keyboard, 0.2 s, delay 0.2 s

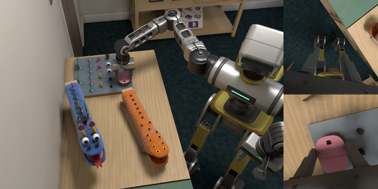R -88 1045 1017, 0 100 0, -99 0 -17, 62. L 336 784 391, -9 99 13, -73 -16 66, 46. Base. Camera 1107, 0 76 65, 100 -1 0

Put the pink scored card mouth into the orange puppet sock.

R> d17 r31 s30 q1 x4 L> a13 f21 w6 i5 e2 j4
